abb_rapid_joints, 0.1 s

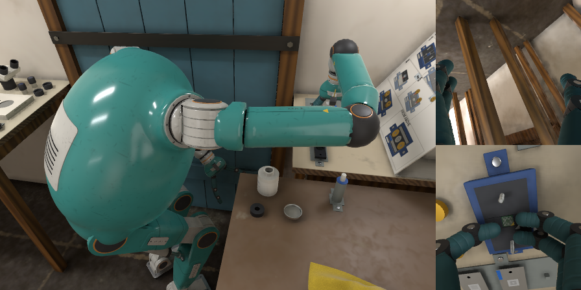R joints 107 67 -58 94 -90 98 103, 572 -216 781, 1 1 -100, -62 78 1, 14, tips 0 -17 130, 12 15 131, -12 14 130. L joints 22 25 -42 114 17 -47 -139, 310 -29 457, 32 -62 -72, 92 2 40, 126, tips 0 75 145, 12 -74 147, -12 -74 147. Torso joints 273. Base. Camera -152 -727 1353, 39 67 -63, 84 -53 -5
T_ROB_R: MoveAbsJ [106.5,66.8,-57.6,94.1,-90.3,98.2,103.3], vmax, fine, tool0;
T_ROB_R: g_MoveTo 14.5;
T_ROB_R: Set_thumb [0.0,-16.8,129.9];
T_ROB_R: Set_index [11.5,15.5,131.1];
T_ROB_R: Set_middle [-11.5,14.0,130.4];
T_ROB_L: MoveAbsJ [22.5,24.6,-41.8,114.5,16.7,-47.2,-138.5], vmax, fine, tool0;
T_ROB_L: g_MoveTo 126.1;
T_ROB_L: Set_thumb [0.0,75.1,145.5];
T_ROB_L: Set_index [11.5,-74.0,146.6];
T_ROB_L: Set_middle [-11.5,-74.0,146.6];
Set_torso [272.7];
Set_base [0.0,0.0,0.0];

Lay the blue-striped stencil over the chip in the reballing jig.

T_ROB_R: MoveAbsJ [107.0,66.9,-57.4,94.0,-90.0,98.7,103.3], vmax, fine, tool0;
T_ROB_R: g_MoveTo 18.4;
T_ROB_R: Set_thumb [0.0,-20.3,129.5];
T_ROB_R: Set_index [11.5,19.1,130.8];
T_ROB_R: Set_middle [-11.5,19.2,130.6];
T_ROB_L: MoveAbsJ [22.5,24.6,-41.8,114.5,16.8,-47.1,-138.6], vmax, fine, tool0;
T_ROB_L: Set_index [11.5,-74.1,146.5];
T_ROB_L: Set_middle [-11.5,-74.1,146.5];
